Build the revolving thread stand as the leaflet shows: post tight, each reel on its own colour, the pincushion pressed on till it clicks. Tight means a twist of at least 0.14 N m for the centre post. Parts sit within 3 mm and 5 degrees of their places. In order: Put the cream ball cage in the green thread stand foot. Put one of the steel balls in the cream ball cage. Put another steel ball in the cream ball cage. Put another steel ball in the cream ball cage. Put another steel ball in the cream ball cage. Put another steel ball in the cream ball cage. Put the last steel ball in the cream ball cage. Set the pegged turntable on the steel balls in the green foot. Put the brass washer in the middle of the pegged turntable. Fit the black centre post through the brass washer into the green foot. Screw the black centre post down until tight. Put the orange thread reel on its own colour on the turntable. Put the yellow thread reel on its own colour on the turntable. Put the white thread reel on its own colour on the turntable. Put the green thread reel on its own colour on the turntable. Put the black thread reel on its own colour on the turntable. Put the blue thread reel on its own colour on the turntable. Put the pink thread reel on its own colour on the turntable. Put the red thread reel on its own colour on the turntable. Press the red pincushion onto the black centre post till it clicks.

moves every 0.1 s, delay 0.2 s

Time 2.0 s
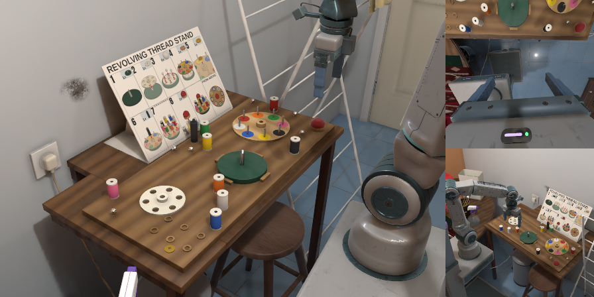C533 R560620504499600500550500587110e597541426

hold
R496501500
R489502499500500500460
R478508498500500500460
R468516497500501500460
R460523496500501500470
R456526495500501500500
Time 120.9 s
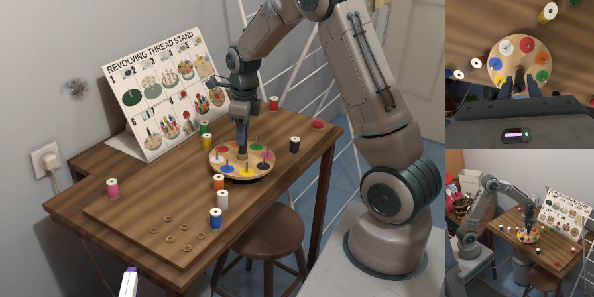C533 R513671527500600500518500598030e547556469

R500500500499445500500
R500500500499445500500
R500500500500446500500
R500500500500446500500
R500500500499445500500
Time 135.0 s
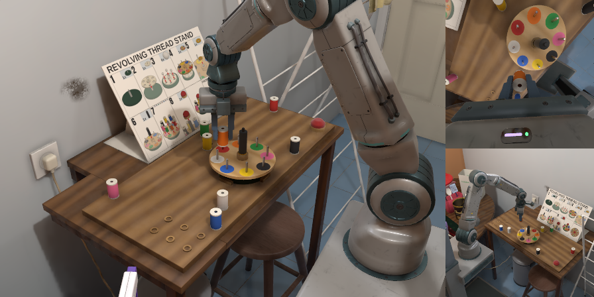C533 R500657512500600500600500508026e541552449

R515500544500481500500
R515511543500482500500
R513522539500483500500
R509531529500486500500
R506534517500489500500e490517521
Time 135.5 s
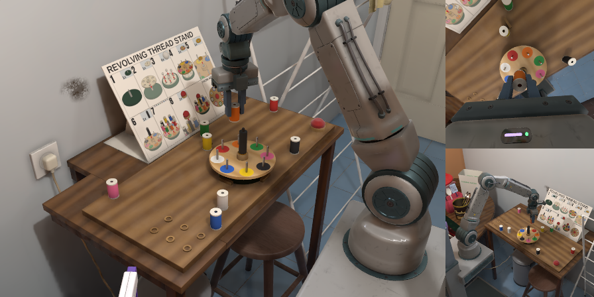C533 R508655535500600500591500542026e540557464

R503528507501493500500
R501519502501496500500
R500509500
hold
hold
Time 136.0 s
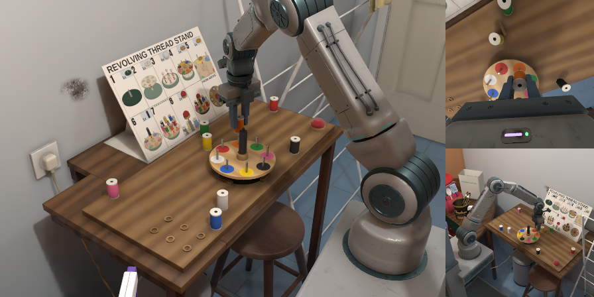C533 R511670544500600500581500558026e536564474

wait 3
R500501500
R500503500
R500505500
R500505500
R500505500
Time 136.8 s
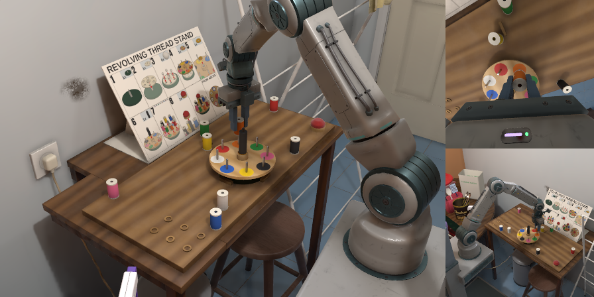C533 R511671544500600500581500558026e536565474

R500505499
R500505499
R500505500
R500505500
R500505500
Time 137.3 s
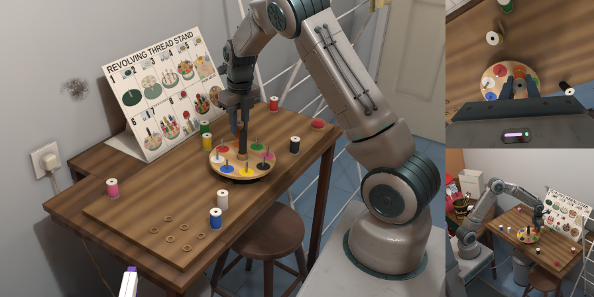C533 R511674544500600500581500558026e535566475

R500505500
R500505500
R500504500
R500504500
R500505500
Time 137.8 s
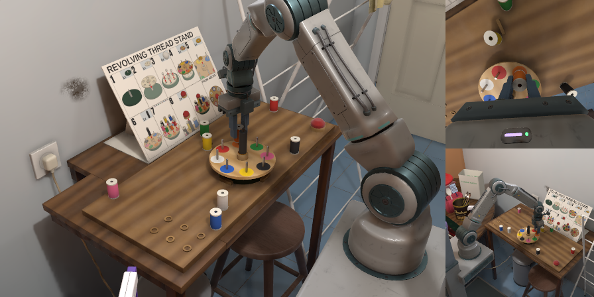C533 R511677544500600500581500558026e535567476

R500505500
R500504500
R500503500
hold
hold
